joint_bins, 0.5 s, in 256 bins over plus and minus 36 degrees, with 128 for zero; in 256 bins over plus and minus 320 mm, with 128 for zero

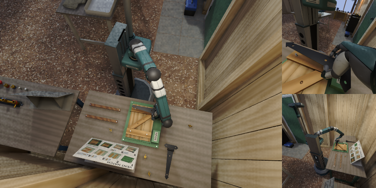R joints 50 70 63 93 -135, 329 -373 950, -51 -6 -86, -10 100 -1, 24, tips 16 20 108, 16 74 108, 7 45 63. Torso joints 769. Base. Camera 363 -743 2198, -13 36 -92, 95 32 -1

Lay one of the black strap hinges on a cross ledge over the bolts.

128 139 125 119 131 24 128 128 128 128 128 128 128 128 128 128 128 128 128
